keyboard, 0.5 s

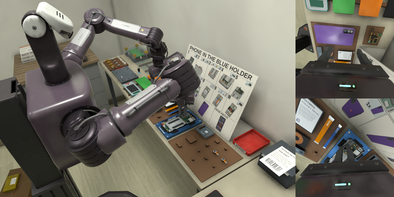R 94 686 805, 0 100 0, 95 0 -30, 13. L 3 627 985, 0 100 0, 89 1 46, 81. Base. Camera 723, -7 58 81, 99 11 0

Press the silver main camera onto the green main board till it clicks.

R> a7 f8 w2
